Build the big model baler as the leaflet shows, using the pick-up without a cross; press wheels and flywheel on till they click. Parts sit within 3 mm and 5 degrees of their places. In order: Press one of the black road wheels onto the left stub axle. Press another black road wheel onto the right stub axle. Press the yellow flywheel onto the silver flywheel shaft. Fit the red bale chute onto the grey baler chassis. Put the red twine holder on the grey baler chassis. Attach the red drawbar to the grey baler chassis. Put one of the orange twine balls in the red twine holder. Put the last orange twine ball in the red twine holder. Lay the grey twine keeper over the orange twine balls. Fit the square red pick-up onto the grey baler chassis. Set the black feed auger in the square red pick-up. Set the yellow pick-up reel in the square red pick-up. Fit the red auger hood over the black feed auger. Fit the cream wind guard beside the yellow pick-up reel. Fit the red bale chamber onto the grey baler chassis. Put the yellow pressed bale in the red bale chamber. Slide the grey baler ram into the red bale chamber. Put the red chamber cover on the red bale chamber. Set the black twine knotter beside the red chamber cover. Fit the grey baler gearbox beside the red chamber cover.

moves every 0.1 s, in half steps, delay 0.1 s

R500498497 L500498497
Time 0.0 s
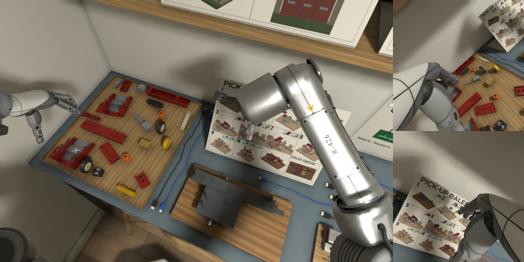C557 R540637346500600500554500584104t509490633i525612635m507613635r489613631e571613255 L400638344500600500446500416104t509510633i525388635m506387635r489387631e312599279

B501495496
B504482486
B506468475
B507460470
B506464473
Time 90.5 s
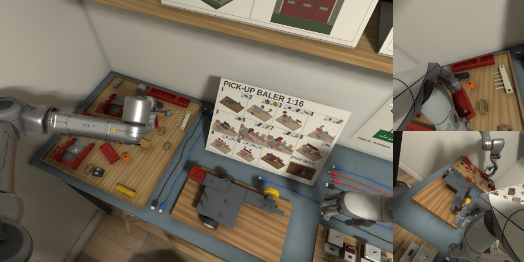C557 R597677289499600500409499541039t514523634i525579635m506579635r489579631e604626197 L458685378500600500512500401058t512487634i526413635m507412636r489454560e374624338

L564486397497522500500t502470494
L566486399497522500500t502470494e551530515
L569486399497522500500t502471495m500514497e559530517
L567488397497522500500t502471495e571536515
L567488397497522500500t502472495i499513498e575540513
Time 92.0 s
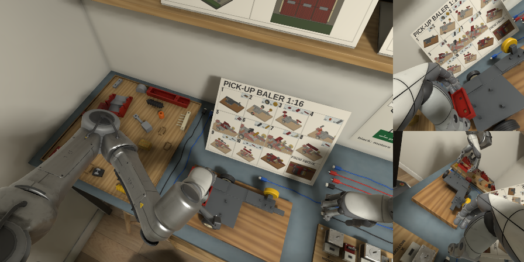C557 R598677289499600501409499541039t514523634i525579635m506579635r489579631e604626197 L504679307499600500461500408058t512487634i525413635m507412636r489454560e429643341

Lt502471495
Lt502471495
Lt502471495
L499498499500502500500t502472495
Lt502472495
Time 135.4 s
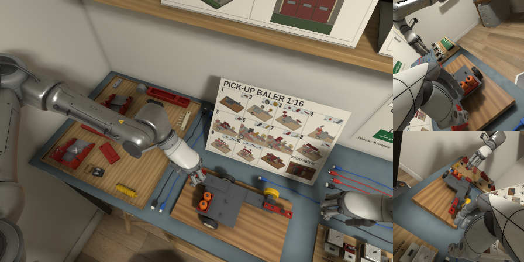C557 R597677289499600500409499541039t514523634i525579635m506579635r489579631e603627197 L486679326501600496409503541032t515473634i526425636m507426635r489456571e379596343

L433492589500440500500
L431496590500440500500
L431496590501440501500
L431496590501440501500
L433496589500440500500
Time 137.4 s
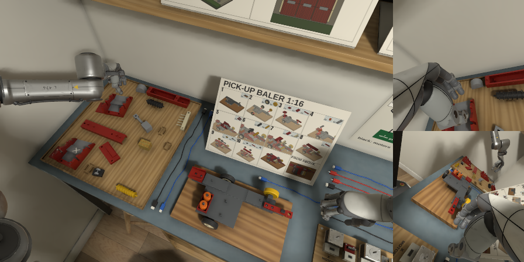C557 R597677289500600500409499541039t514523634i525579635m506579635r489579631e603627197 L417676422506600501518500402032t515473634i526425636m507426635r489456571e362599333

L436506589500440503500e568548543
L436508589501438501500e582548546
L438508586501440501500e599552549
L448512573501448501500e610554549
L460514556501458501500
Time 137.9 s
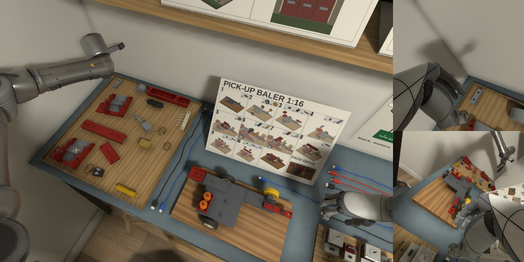C557 R597677289500600500409500541039t514523634i525579635m506579635r489579631e603627197 L400679446505600502566498425032t515473634i526425636m507426635r489456571e382610344

L477510531501474504500
L494502508501490504500
hold
hold
hold
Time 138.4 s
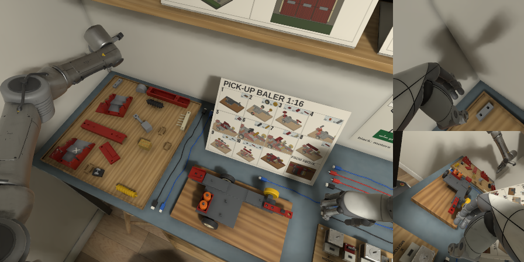C557 R597677289499600500409499541039t514523634i525579635m506579635r489579631e603626197 L395680452504600504577499436032t515473634i526425636m507426635r489456571e391614347

hold
L506498494
L506498492
hold
hold
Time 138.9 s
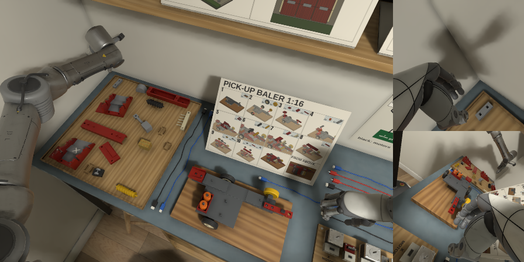C557 R597677289499600500409499541039t514523634i525579635m506579635r489579631e603627197 L396681452503600504577500436032t515473634i526425636m507426635r489456571e391614346

L501496496
hold
hold
R500498497 L501502496
Re501504507 L501508496e511516503
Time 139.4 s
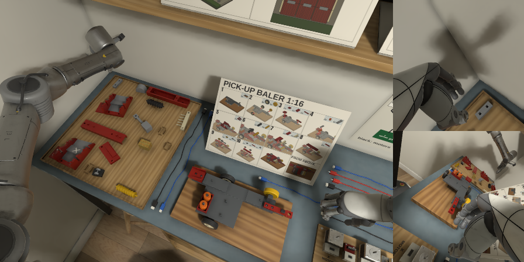C557 R597677289499600500409499541039t514523634i525579635m506579635r489579631e603627197 L396681452503600504577500436032t515473634i526425636m507426635r489456571e391614347

R500496497e503510509 L500518494e511526503
Re503516509 L499524496e510534501
Re503518509 L500530497e511538503
Re503522509 L501536496e511544503
Re503522509 L501534496e510544501
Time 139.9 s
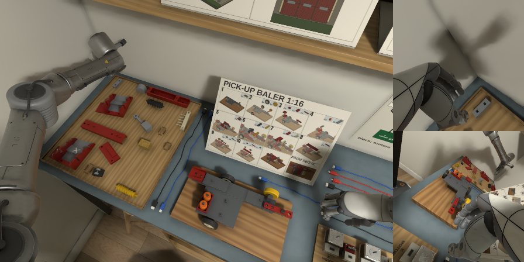C557 R597677289500600500409500541039t514523634i525579635m506579635r489579631e604630197 L396689452503600504577500436032t515473634i526425636m507426635r489456571e391622347

Re503522509 L500534494e510544501
Re501522510 L499532496e511542503
R500500497e501518510 L500528497e511536503
Re500514508 L501520496e511528503
L501512496e511520500
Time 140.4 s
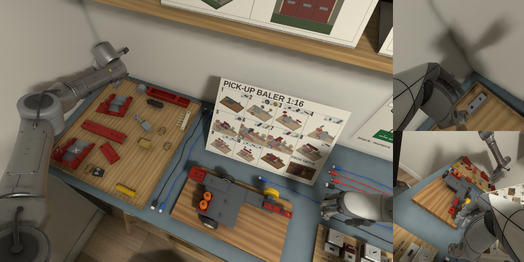C557 R597677289500600500409500541039t514523634i525579635m506579635r489579631e605635197 L397697452503600504577500436032t515473634i526425636m507426635r489456571e391631347

hold
hold
hold
hold
L503514500500498500500
L503530503
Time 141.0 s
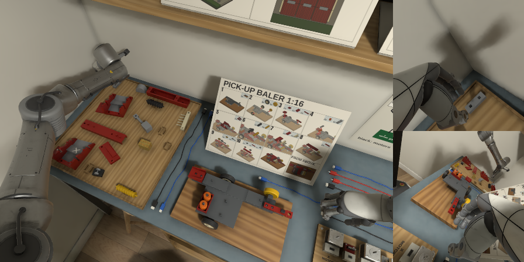C557 R597677289499600500409499541039t514523634i525579635m506579635r489579631e605635197 L396698452503600504577500436032t515473634i526425636m507426635r489456571e392632347

L504544504501498501500
L503544503501496501500t500499500i500503500m500502500
L503532500t501496500i500506500m500506500
L503516497t501493501i500509500m500509500
L500504494t502490501i500506500m500506500
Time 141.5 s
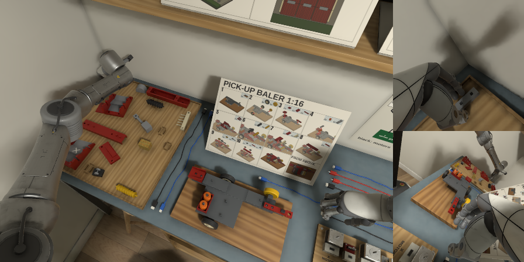C557 R597677290499600500409499541039t514523634i525579635m506579635r489579631e605635197 L397708454503600504578500438025t515471634i526429636m507430635r489456571e402640348

Lt501496500i500506500m500505500
R500500497 L500504494t501495500m500503500
Lt501494498i499503499m500502499
L500502494t501488496i499504498m499503498r500500497
L500500494t502484495i499506497m499505497
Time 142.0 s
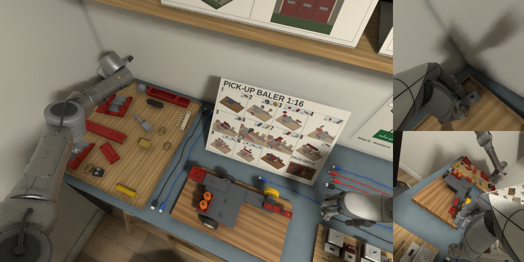C557 R597677289499600500409499541039t514523634i525579635m506579635r489579631e605635197 L397708454503600504578500438015t516466635i526435636m507435635r489456571e402640348

L499498496t501485496i499507498r500500497
L499496496t501486496m500506498r500500497
Lt501486496r500500497
L500496494t501486496r500500497
Lt501486495i498508497r500499497
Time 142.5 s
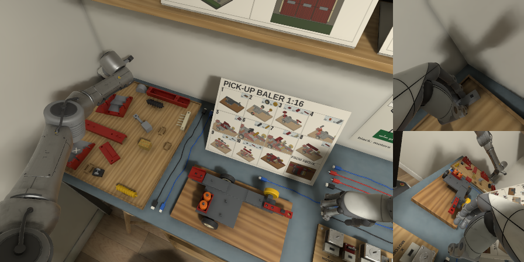C557 R597677289499600500409499541039t514523634i525579635m506579635r489579631e605635197 L397708454503600504578500438013t516465634i526435636m507435635r489456566e402640348

Lt501486495r500499497
Lt501486495r500499497
Lt501486496r500499497
L499494493t500486496
L497492491t500486496r500499499
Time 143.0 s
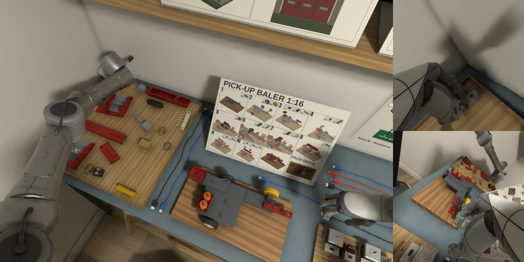C557 R597677289499600500409499541039t514523634i525579635m506579635r489579631e605635197 L397708454503600504578500438013t516465634i525435635m507435635r489455561e401640348

Lt500486496i499507498r500499499
Lt500486496
Lt500486496
Lt500486496
L504490490501504499500t500486496
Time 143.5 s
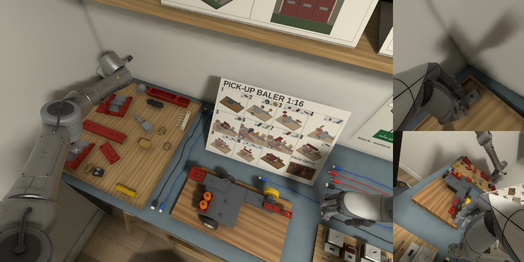C557 R597677289499600500409499541039t514523634i525579635m506579635r489579631e605635197 L397708454503600504578500438013t516465634i525435636m507435635r489454560e400639347

L514472477501510499500t500486496
L524454459500520500500t500486496
L543442438500534500500t500486496
L556444423500544500500t500486496e401434465
L563450413499550499500t499486496e415434465
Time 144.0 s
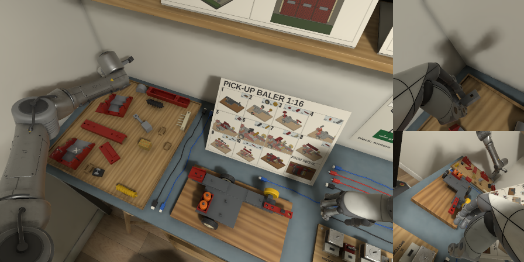C557 R597677289499600500409499541039t514523634i525579635m506579635r489579631e605635197 L404699445503600505566501425013t516465634i525435636m507435635r489454560e377627342

L567460409499552499500t499486496
L570468409499554499500t499486496
L571474407496554499500t499486496
L570478406496554499500t499486496
L570482406499554499500t499486496
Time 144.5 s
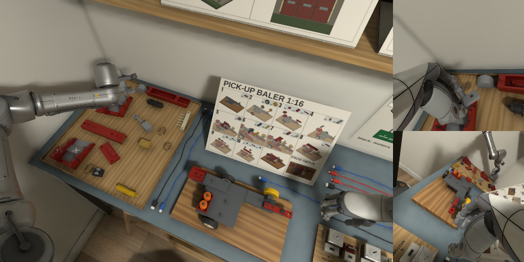C557 R597677289499600500409499541039t514523634i525579635m506579635r489579631e605635197 L421691422504600503525501403013t516465634i525435636m507435635r489454560e362615333

L570484406499556499500t499486496
L571484404499556499500t499486496
L573484406499556499500t499486495e487474487
L571486404499554499500t499486495
L571486404499554499500t499487496
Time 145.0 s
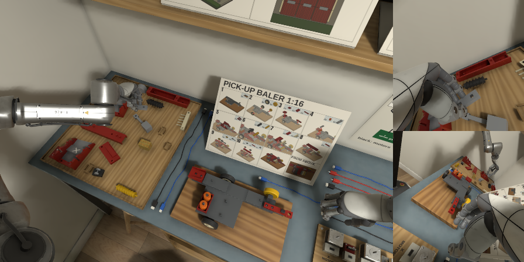C557 R597677289499600500409499541039t514523634i525579635m506579635r489579631e605635197 L439688398504600501477502403013t516464634i525435636m507435635r489454560e357608329

L570486406497554500500t498487496i499508497
L571486407497556500500t498487496
L573486406499556499500t498487496
L573486406499556499500t498486496i499507498
L571484404499556499500t498486496
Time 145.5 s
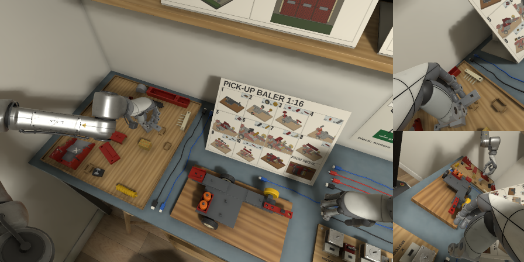C557 R597677289499600500409499541039t514523634i525579635m506579635r489579631e605635197 L457684374504600499435502424013t516465634i526435635m507435635r489454560e357608329

L571486404499554499500t498486496
L571486404499554499500t498487496
L573488406499556499500t498487496e539510531
L571488407499556499500t498487496e552508536
L573490406499556499500t498487496
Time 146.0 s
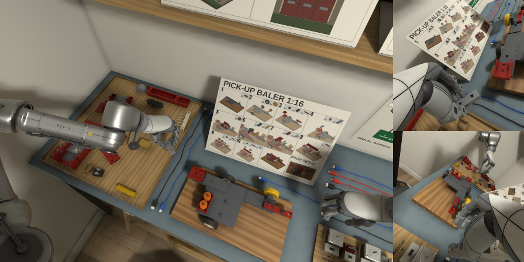C557 R597677289499600500409499541039t514523634i525579635m506579635r489579631e605635197 L475682350503600497407502464013t516465634i526435635m507435635r489454560e365610335

L571490404499554499500t498487496
L571490404500554500500t498487496
L571488404500556500500t498487496
L571490404499556499500t498487496
L567492409499552499500t498487496
